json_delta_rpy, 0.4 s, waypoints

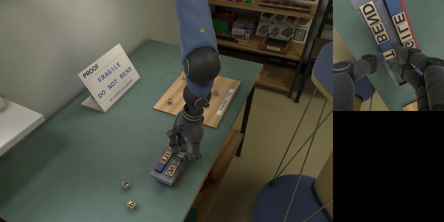R 675 11 83, 13 -8 -99, 43 -89 13, 13, tips 0 -19 176, 15 21 178, -15 12 175. Camera 782 595 797, -7 -75 -66, -99 14 -4

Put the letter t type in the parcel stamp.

{"arm": {"position": {"x": 0.0, "y": 0.0, "z": 5.7}, "rotation": {"roll": -0.1, "pitch": 0.0, "yaw": 0.0}, "grip": 0.10, "thumb": {"thumb_x": 0.0, "thumb_y": -1.2, "thumb_z": 0.3}, "index": {"index_x": 0.0, "index_y": 0.9, "index_z": 0.1}, "middle": {"middle_x": 0.0, "middle_y": 0.6, "middle_z": 0.0}}}
